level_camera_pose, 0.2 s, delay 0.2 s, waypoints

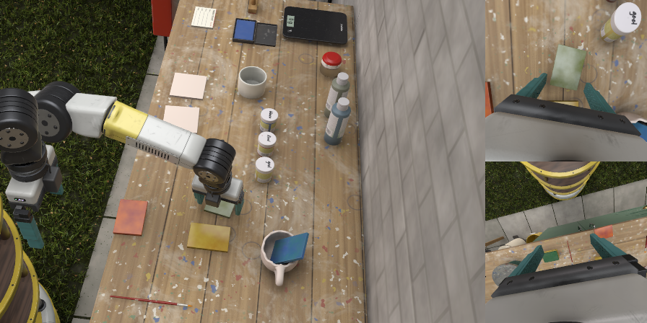R -301 916 584, 0 100 0, 10 0 100, 110. L 30 1177 803, 8 97 25, 96 0 -29, 88. Camera 1211, 6 78 62, 100 -7 0
R425729396500600500510500600110 L508794451508597525596500471088

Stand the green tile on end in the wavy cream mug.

L508797451508597525596500471088
